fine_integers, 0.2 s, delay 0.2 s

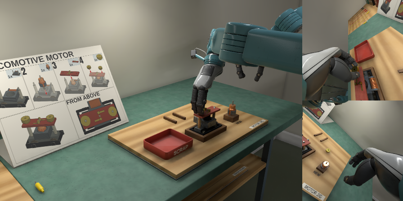R 468 -213 171, 0 0 -100, 99 -15 0, 41, tips 15 19 124, 24 75 125, 7 75 125. L 518 46 114, 0 0 -100, 20 -98 0, 17, tips 16 -30 124, 25 -62 125, 6 -63 124. Base. Camera 114 822 472, 57 -74 -36, -79 -61 1
46755,-21255,17088,23802,20481,3,4127,1485,1853,12386,2431,7481,12536,683,7478,12531,51769,4563,11450,31257,3091,6,1707,1589,-3026,12398,2458,-6180,12476,572,-6286,12369,0,0,0

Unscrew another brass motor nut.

46741,-21215,17101,23802,20484,9,4096,1505,1834,12386,2427,7487,12533,679,7484,12527,51740,4630,11813,31368,-1598,5,2257,1548,-2724,12436,2473,-6395,12495,572,-6651,12434,-10,3,1
